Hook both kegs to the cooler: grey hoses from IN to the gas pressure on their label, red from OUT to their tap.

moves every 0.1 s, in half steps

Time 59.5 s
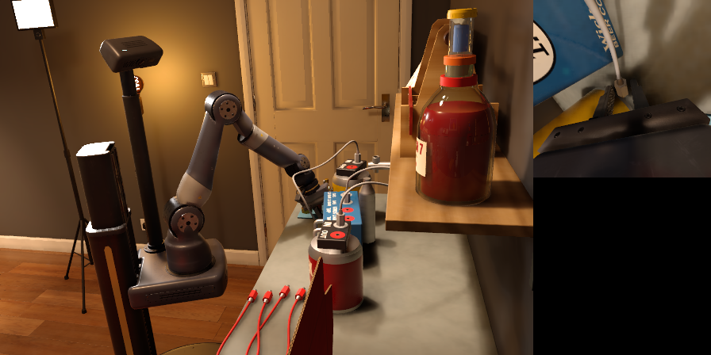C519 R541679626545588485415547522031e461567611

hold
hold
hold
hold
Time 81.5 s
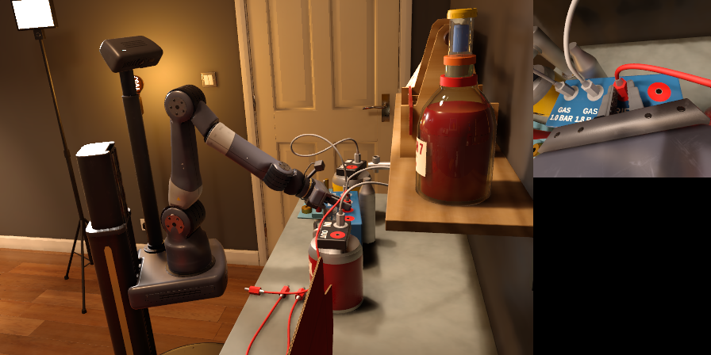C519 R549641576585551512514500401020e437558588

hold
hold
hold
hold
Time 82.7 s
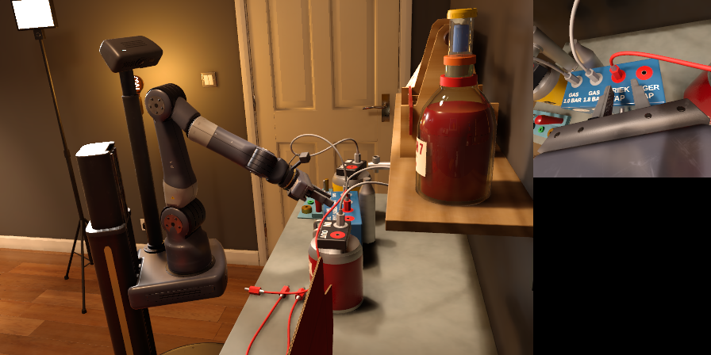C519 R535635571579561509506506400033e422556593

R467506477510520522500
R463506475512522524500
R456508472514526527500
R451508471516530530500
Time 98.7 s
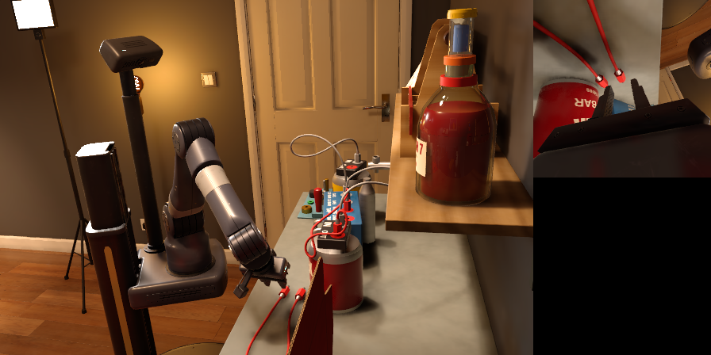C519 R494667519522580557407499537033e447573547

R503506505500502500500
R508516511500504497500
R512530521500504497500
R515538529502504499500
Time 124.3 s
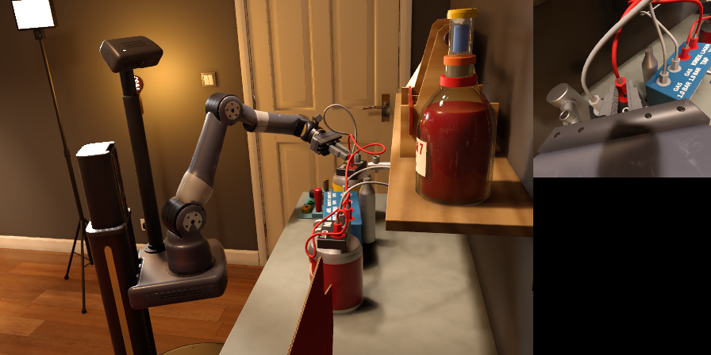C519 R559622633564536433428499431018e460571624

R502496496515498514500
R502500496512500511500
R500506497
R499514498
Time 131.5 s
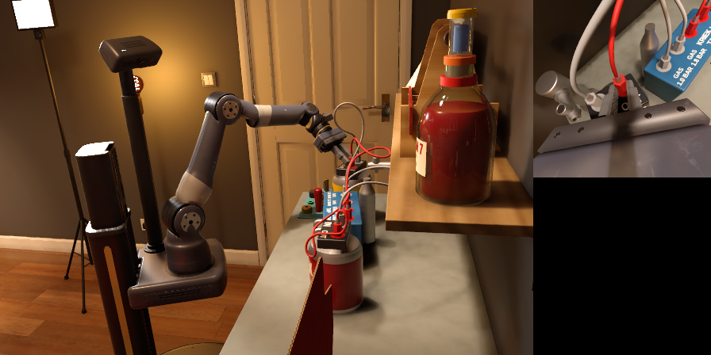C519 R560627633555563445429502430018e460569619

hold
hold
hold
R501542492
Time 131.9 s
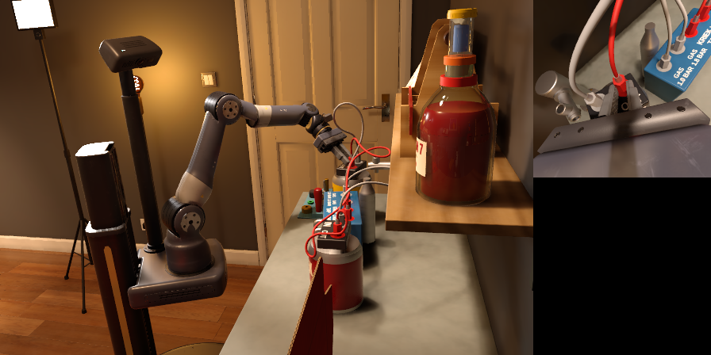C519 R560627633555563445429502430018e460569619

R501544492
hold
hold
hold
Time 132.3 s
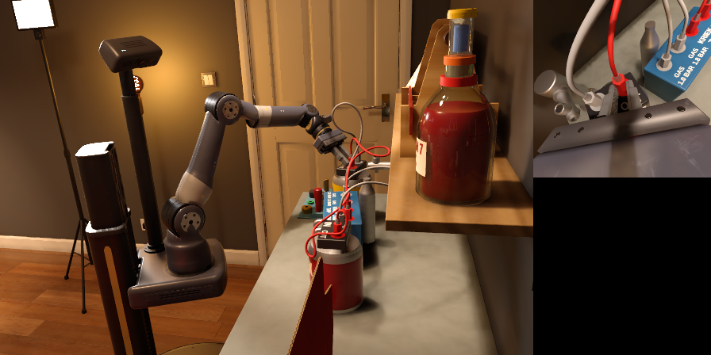C519 R560628633555563445429502430018e461569619

hold
hold
R501540492
R501542492
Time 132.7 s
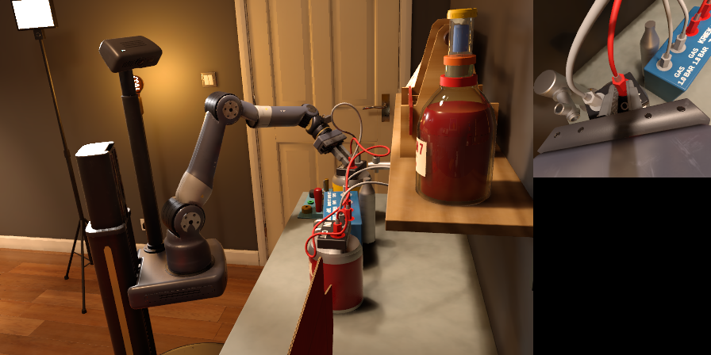C519 R560629633555563445429502430018e461569619

R501542492
hold
hold
R501540492
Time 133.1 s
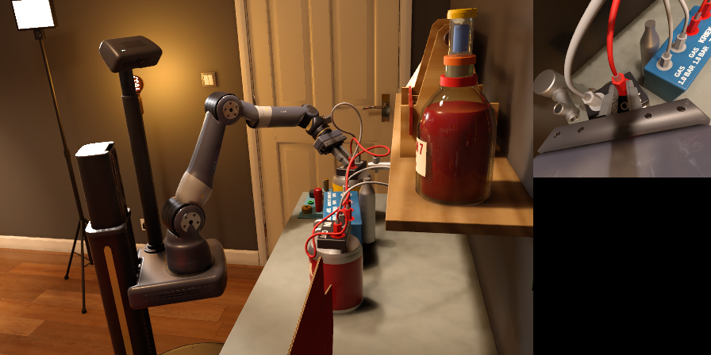C519 R560629633555563445429502430018e461569619

R501542492
hold
hold
hold
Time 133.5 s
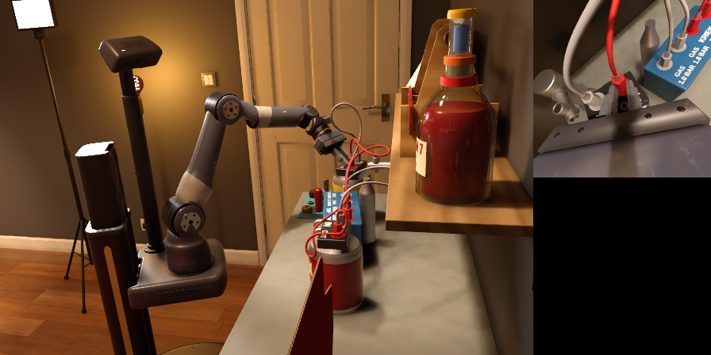C519 R560629633555563445429502430018e461569619

hold
R501542492
R501544492
hold
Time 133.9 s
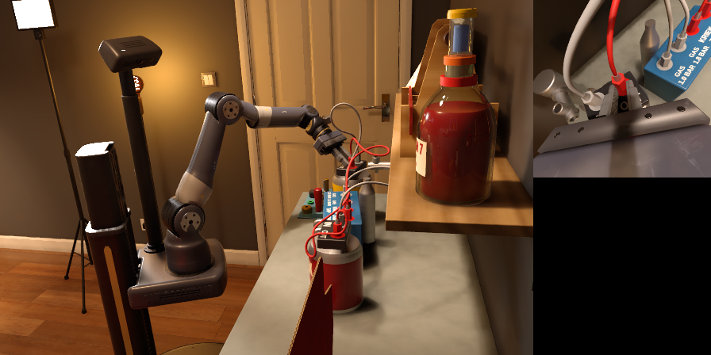C519 R560629633556562445429502430018e461569619

hold
R501532492
R501520492
R501512492
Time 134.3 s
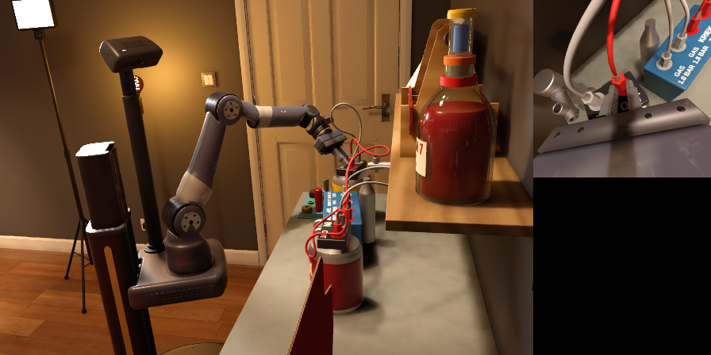C519 R560629633554564446428501430018e461569619

R501506492
R501504492
hold
hold
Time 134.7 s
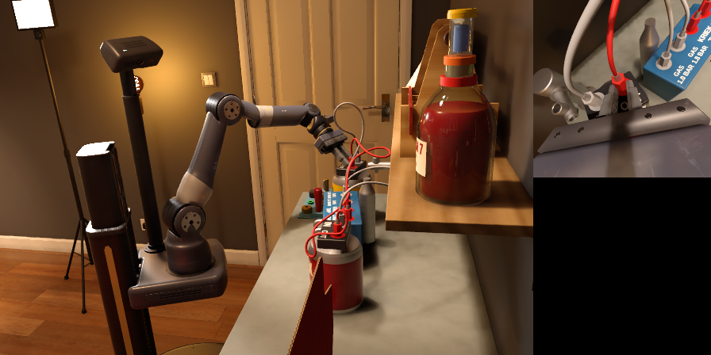C519 R560629633553565446428500430018e461569619

hold
R499498498500500500500
hold
hold
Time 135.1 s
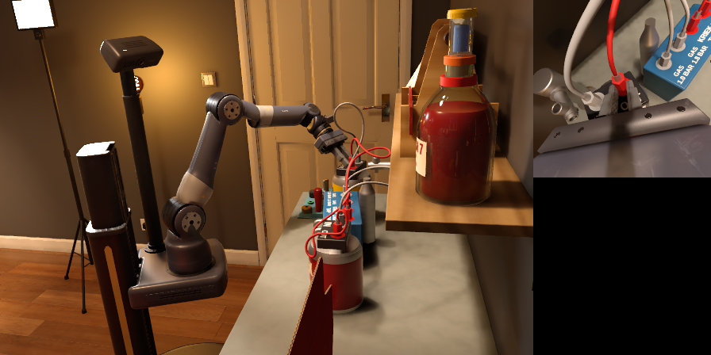C519 R560629633553565446428500430018e461569619

hold
hold
hold
hold
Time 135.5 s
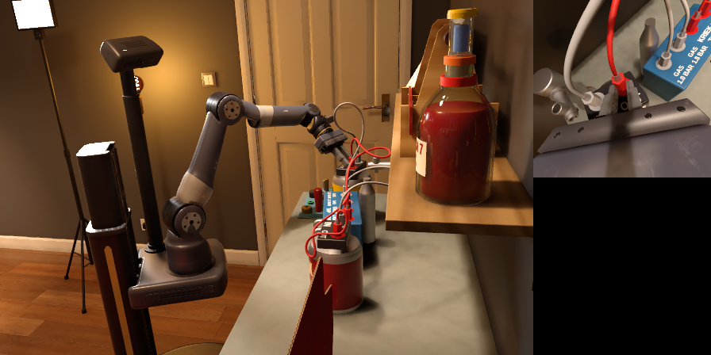C519 R560629633553565446428500430018e461569619

hold
hold
R499498498500500500510
R499498498500500500507
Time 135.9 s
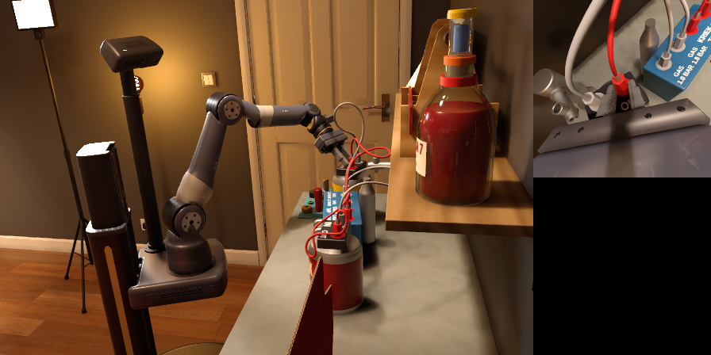C519 R560629633553565446428500430027e461569619

hold
hold
hold
hold
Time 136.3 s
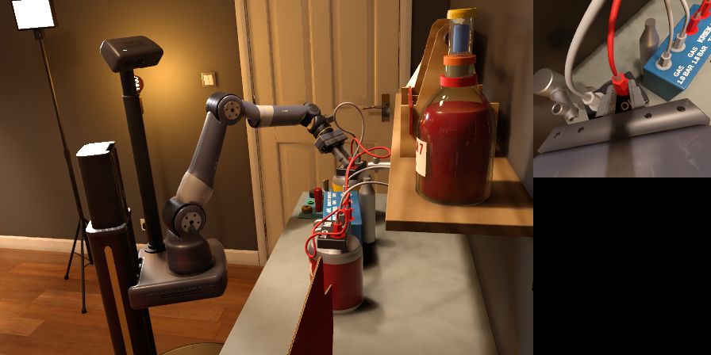C519 R560629633553565446428500430025e461569619

R499500496
R501496492
R506492488501502502500
R505490489
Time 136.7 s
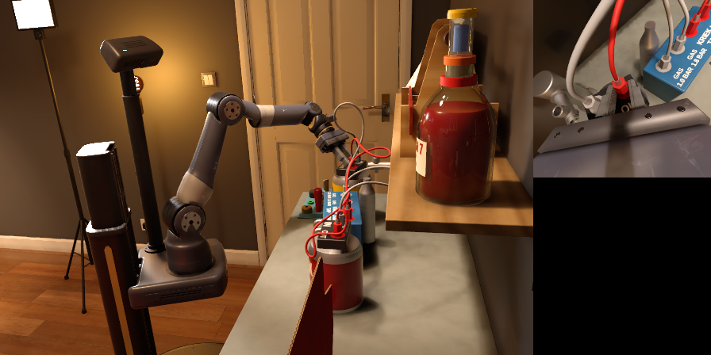C519 R561628632552566446428500431025e461569619

R504492492
hold
hold
hold
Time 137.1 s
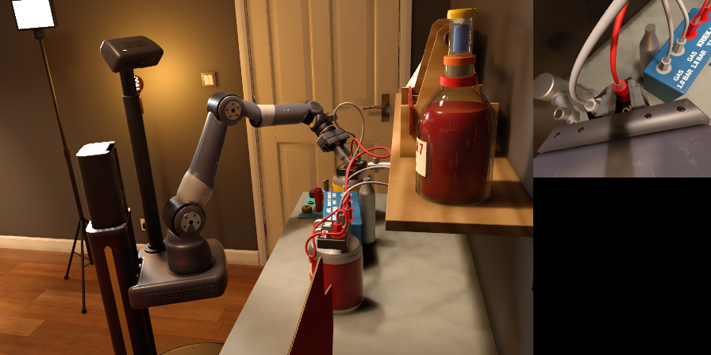C519 R562627631552566446428500431025e462570619

R500496497
R502492496
hold
R499496496
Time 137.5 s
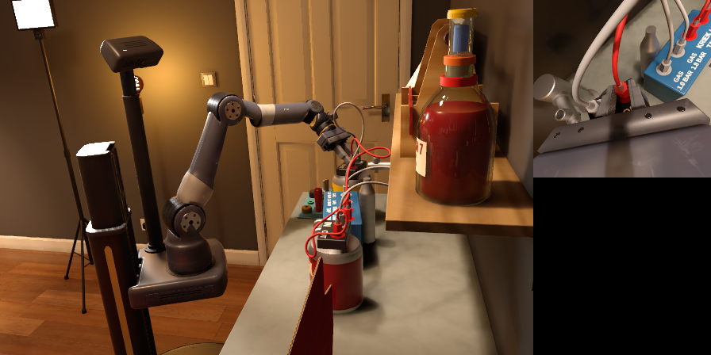C519 R562627631552566446428500431025e462570618

hold
hold
R497500500500500500475
hold
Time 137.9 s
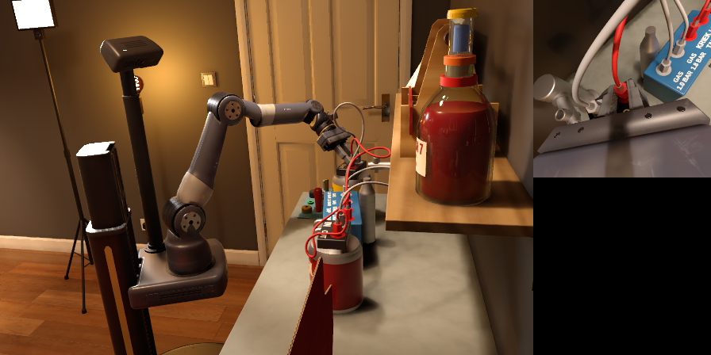C519 R562626631552566445428500431019e462569618

R499498498
hold
hold
hold
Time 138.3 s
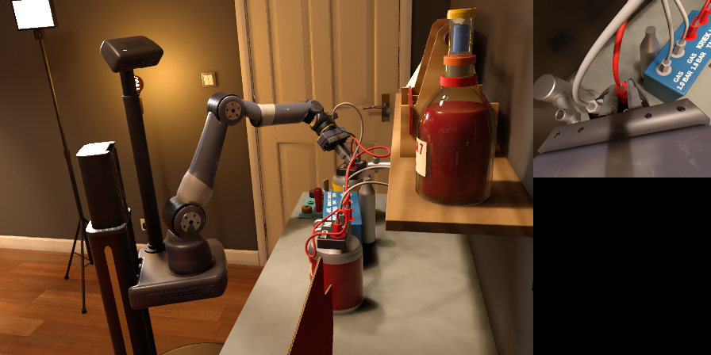C519 R562626631552566445428500431018e462570618

hold
R499500498
R499508498
R499516498
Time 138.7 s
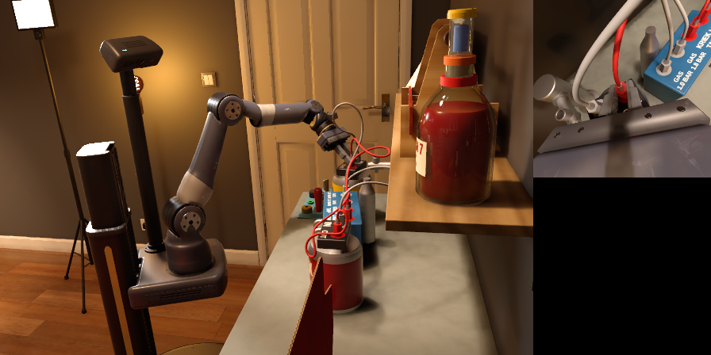C519 R562626631552565445428500431018e462570618

R500526497
R500534497
R500542497
R500546497
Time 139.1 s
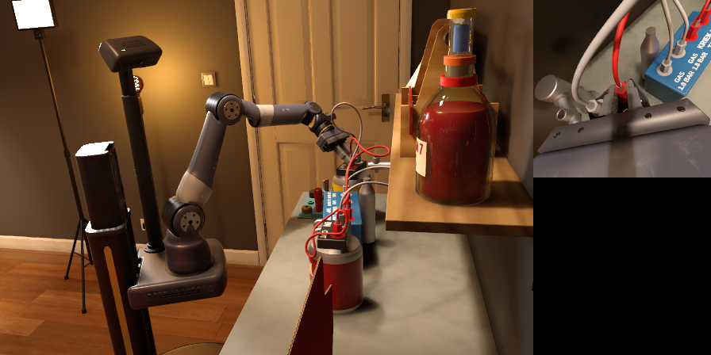C519 R562626631554563445428501431018e462569619

R502548496503500508500
hold
hold
hold
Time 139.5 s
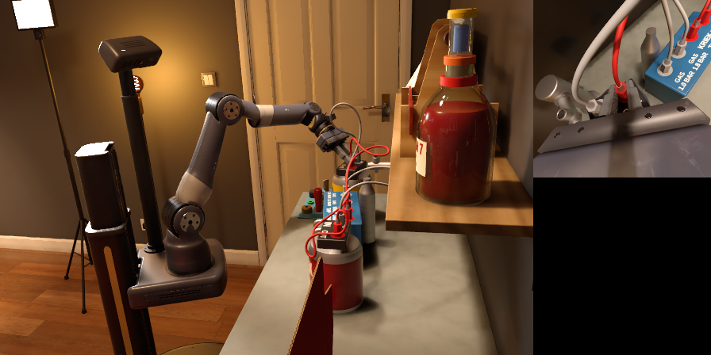C519 R562626631555563445428502430018e462569619

R501552494
R501556494
hold
hold
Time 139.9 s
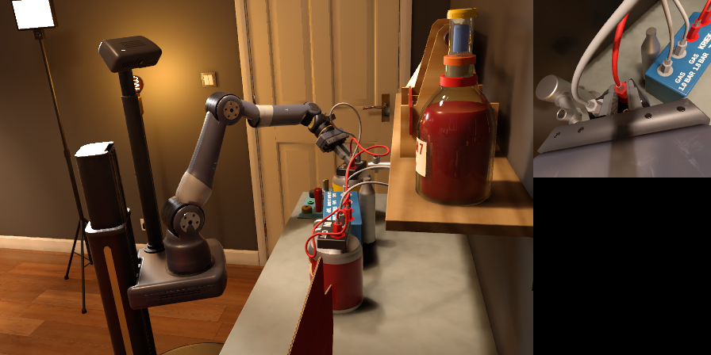C519 R562626631555563445428502430018e461569619

R501540494
R502526496
R502514496
R500506497
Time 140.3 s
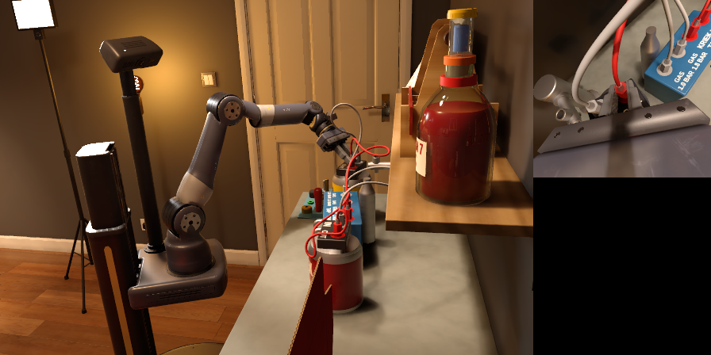C519 R562627631553565445428500431018e462570618

R499502496
hold
hold
hold
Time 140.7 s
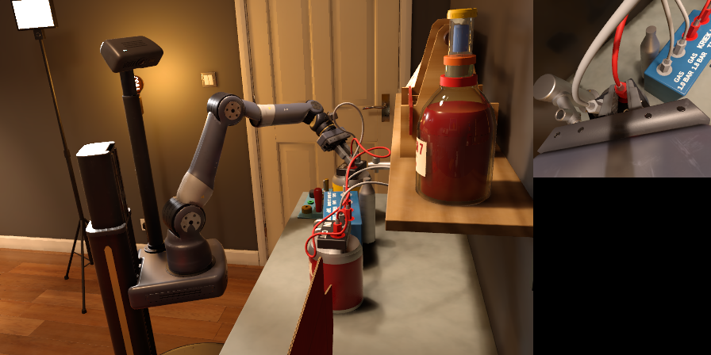C519 R562627631552566446428500431018e462570618

hold
hold
R499500498
R499494496
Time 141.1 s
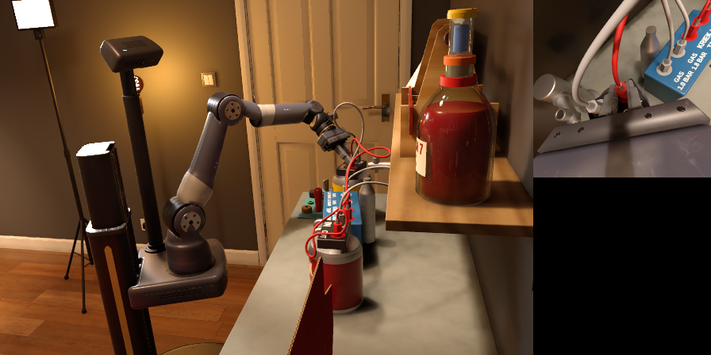C519 R562627631552566446428500431018e462569618

R499490496
R499484496
R498498497
hold
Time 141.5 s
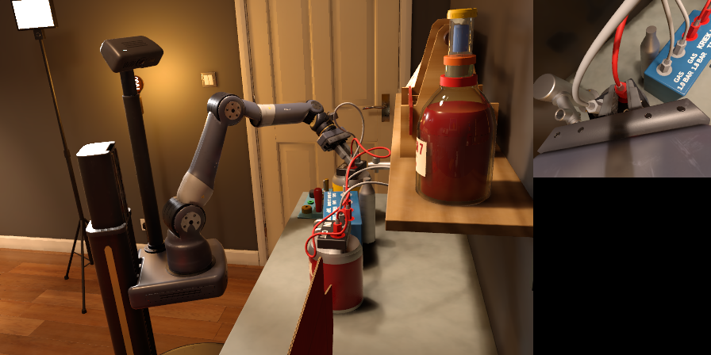C519 R562627631552566446428500431018e462569618

hold
hold
hold
hold
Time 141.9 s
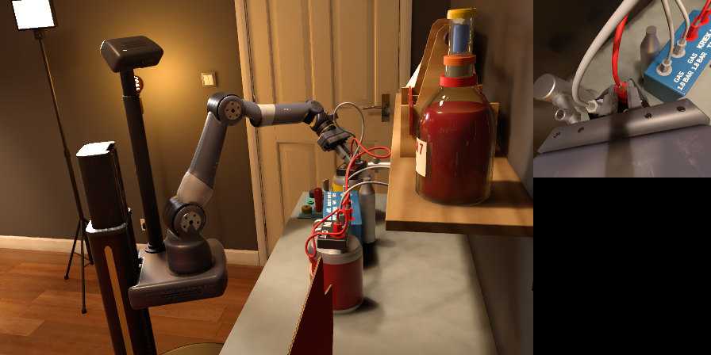C519 R562627631552566446428500431018e462569618

R499492496
R499486496
R498480497
R498476497
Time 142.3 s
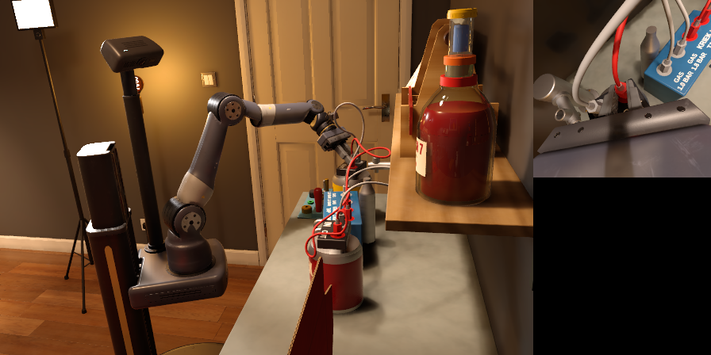C519 R562627631552566446428499430018e462570618

hold
R496476498
hold
hold
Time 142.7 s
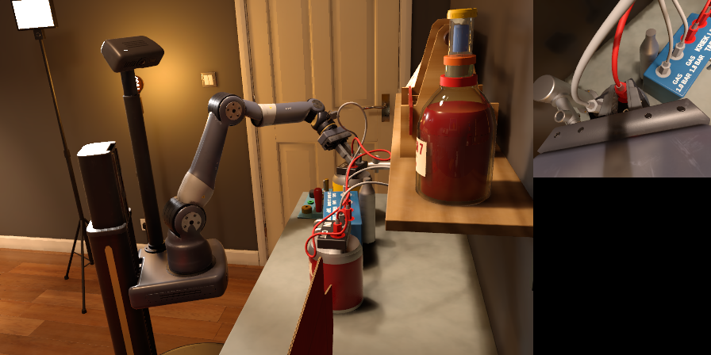C519 R562626631551566445428498431018e462570618

hold
hold
hold
R496484501
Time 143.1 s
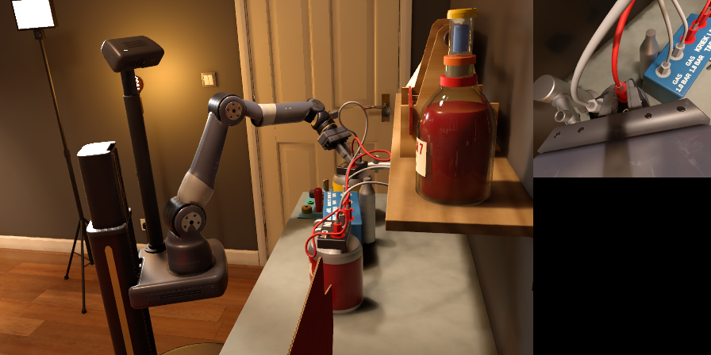C519 R562626631551566445428498431018e462570618

R496488501
R497492502
R498496501
R498502501
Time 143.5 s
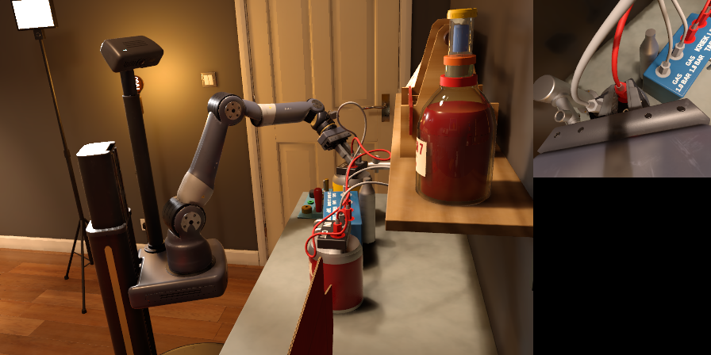C519 R562626630551566445428498431018e462569618

R498508501
R500516503
R501524504
R502530506
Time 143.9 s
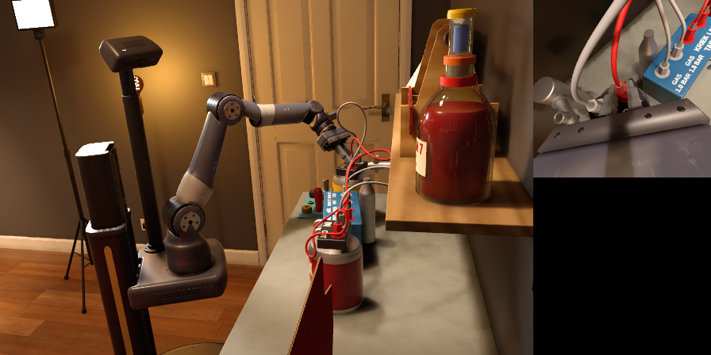C519 R562626630552565444427499431018e462569618

R503536508
R504542509
R507544510
R508544511
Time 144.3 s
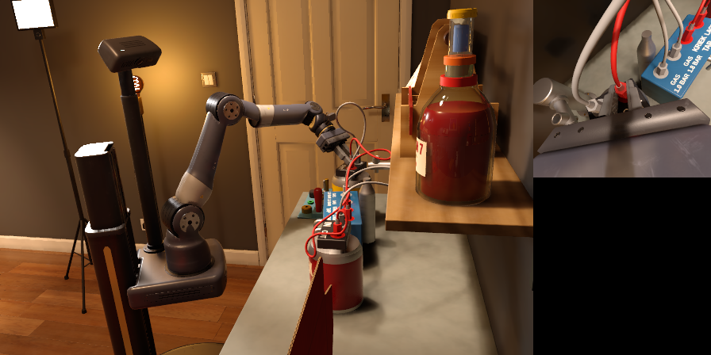C519 R561626629552564443427499432018e462569618

hold
hold
R507544510
R505544507
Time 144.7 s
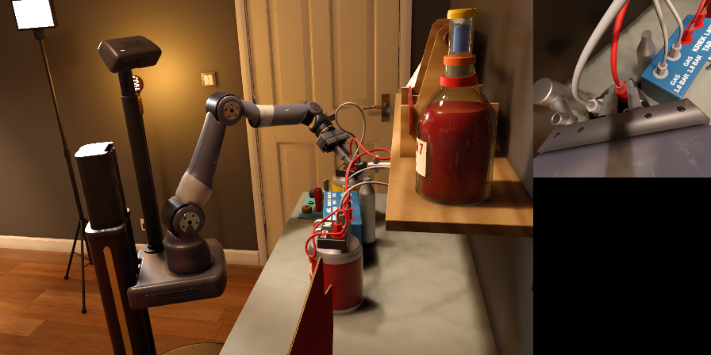C519 R561627629552564443427500432018e462570618

R502544503
R502544503
R502544503
R502544503
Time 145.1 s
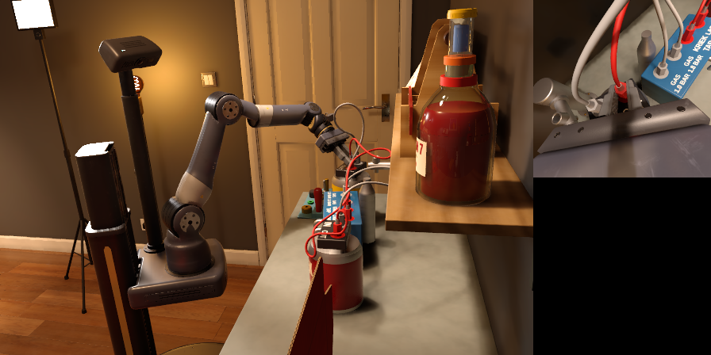C519 R561627629553563444427501431018e461569618

hold
hold
hold
R501548502
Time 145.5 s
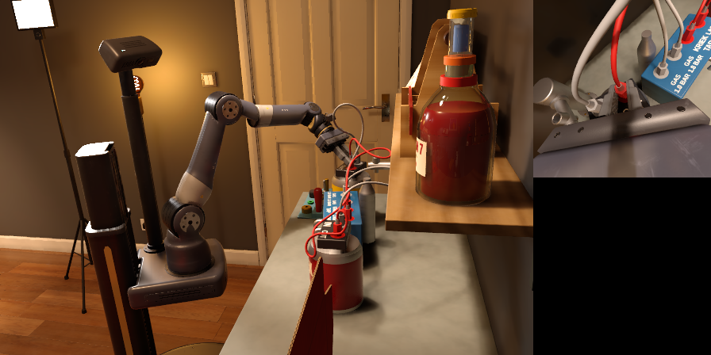C519 R561627629554563444427501431018e461569618

R500554500506500508500
R499558498
R498562497504500509500
R498564497502500510500
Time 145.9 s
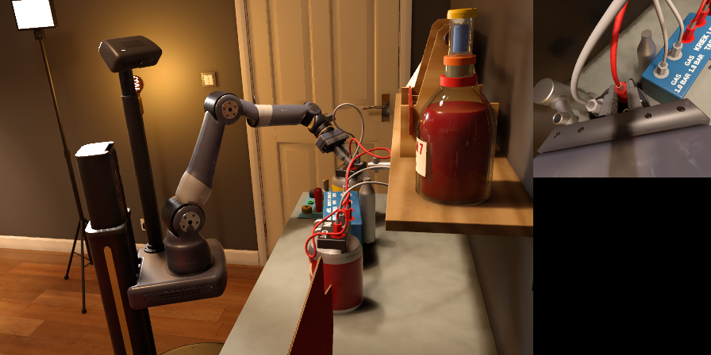C519 R561627629554563445427502431018e461568617

hold
hold
R498564497504502512500
R498566497503502515500
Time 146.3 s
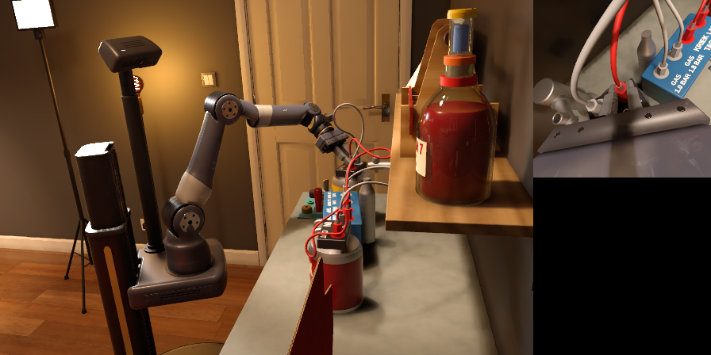C519 R561627629554563444427501431018e461569617

R498566497501502516500
R499566496503502518500
R498558497503502515500
hold
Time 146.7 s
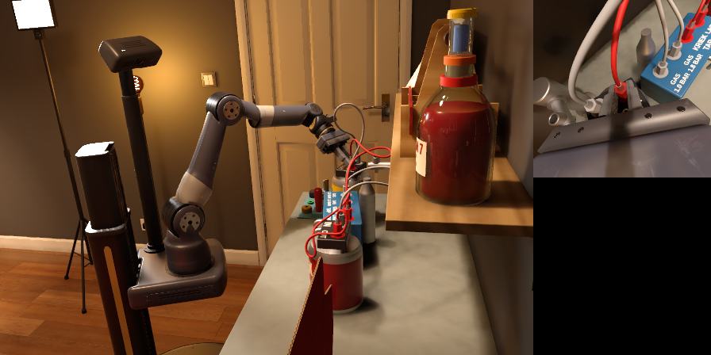C519 R561628629552564443427499432018e462569618

hold
hold
hold
R498556497
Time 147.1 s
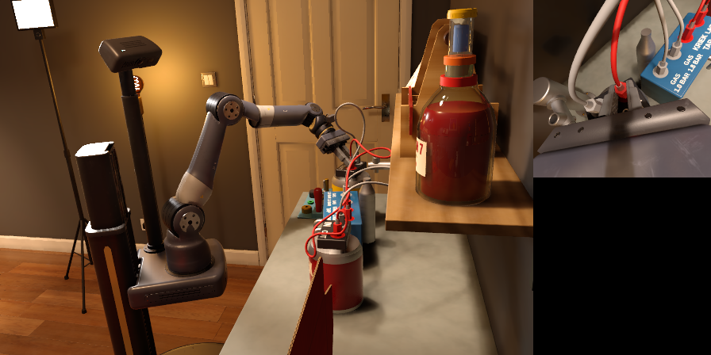C519 R561628629552564443427499432018e462569618

R499542496501500509500
R502528496502500506500
R502516496502500503500
R502508496
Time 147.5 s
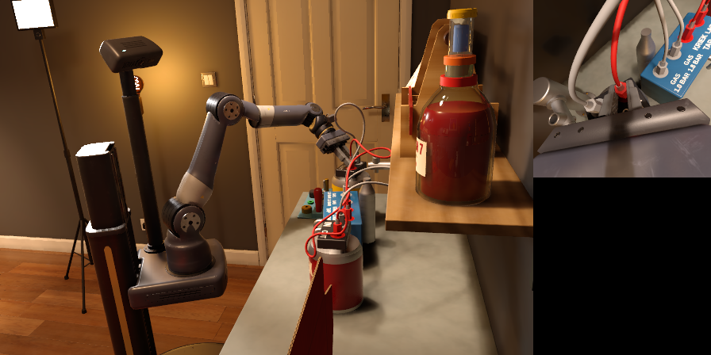C519 R561628629552564444427499432018e461569618

R502506496501498502500
hold
hold
hold
